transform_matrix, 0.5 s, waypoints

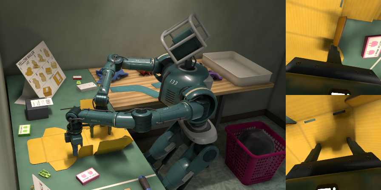R 469 5 15, 0 0 -100, -99 -12 0, 84. L 615 169 38, 0 1 -100, -13 99 1, 0. Base. Camera 691 1325 991, -28 -83 -48, -96 27 9
right matrix: 0.124 -0.992 0.001 0.469 -0.992 -0.124 0.003 0.005 -0.003 -0.002 -1.000 0.015; gripper: 0.084
left matrix: -0.991 -0.131 0.004 0.615 -0.131 0.991 0.009 0.169 -0.005 0.008 -1.000 0.038; gripper: 0.000
base: 0.000 0.000 0.000

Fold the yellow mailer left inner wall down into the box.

right matrix: 0.124 -0.992 0.009 0.469 -0.992 -0.124 0.005 0.005 -0.004 -0.010 -1.000 0.000
left matrix: -0.991 -0.132 0.012 0.582 -0.132 0.991 0.010 0.165 -0.013 0.008 -1.000 0.078
